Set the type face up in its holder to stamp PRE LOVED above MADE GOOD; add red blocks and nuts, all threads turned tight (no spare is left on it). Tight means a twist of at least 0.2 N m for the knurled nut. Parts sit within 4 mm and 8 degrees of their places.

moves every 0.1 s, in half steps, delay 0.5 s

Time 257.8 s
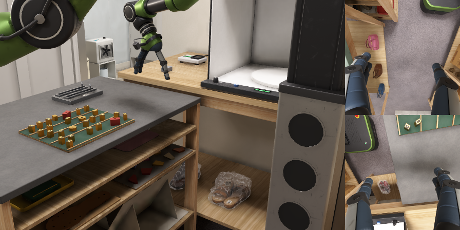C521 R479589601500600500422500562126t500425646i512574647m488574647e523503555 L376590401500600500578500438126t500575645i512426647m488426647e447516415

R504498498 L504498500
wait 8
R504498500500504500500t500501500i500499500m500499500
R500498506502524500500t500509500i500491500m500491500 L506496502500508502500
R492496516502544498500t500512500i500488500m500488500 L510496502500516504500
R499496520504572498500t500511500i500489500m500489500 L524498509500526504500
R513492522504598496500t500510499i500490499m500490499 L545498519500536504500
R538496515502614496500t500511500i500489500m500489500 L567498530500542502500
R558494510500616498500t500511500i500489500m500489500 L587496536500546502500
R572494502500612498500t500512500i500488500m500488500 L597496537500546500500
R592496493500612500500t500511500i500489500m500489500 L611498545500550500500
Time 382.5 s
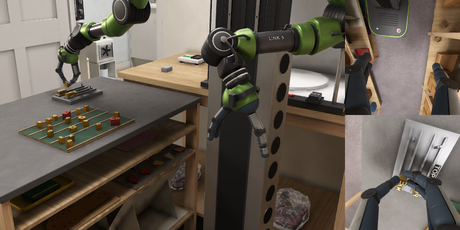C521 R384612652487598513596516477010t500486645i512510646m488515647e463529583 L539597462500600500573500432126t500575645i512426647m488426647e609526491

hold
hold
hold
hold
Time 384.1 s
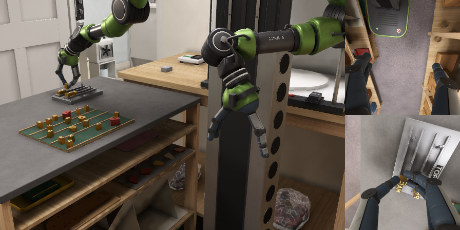C521 R383613652486598512596516479010t500486645i512510646m488515647e463528584 L539597461500600500573500432126t500575645i512426647m488426647e609526491

R504508496
R506504496498500498500
R504504496496500494500
R498504500492500486500
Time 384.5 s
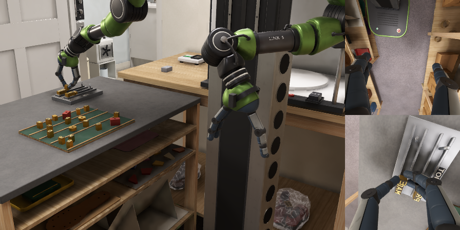C521 R383617652487598511597515480010t500486645i512510646m488515647e461527586 L539597462500600500573500432126t500575645i512426647m488426647e609526491

R494506502485500478500
R492508502481500475500t500502499i500501500
R490508502481500475500
R492506500485500480500
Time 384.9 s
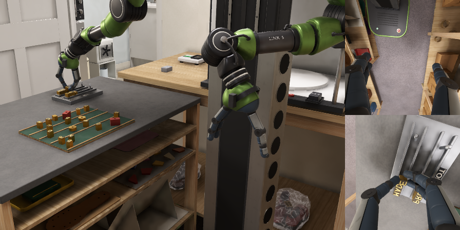C521 R384618652487599510597514480010t500486645i512510646m488515647e461527586 L539597462500600500573500432126t500575645i512426647m488426647e609526491

R496502498492500486500m500496499
hold
hold
hold
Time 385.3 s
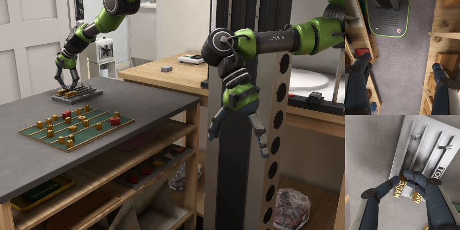C521 R383619652500600501598500479011t500485645i512511646m488515646e452520594 L539597462500600500573500432126t500575645i512426647m488426647e609526491

hold
hold
Rt500502500m500498500
Rt500499500m500501500
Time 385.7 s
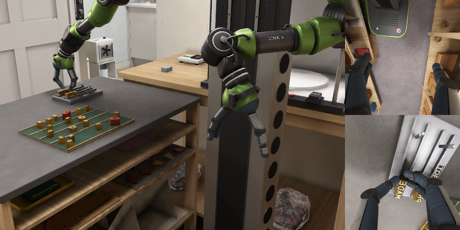C521 R382620652506600497598493479011t500485645i512511646m488515647e446515599 L539597462500600500573500432126t500575645i512426647m488426647e609526491

R502498498t500498500i500502500m500502500
Rt500497500i500503500m500503500
Rt500496500i500504500m500504500
Rm500503500
Rt500499500i500504501
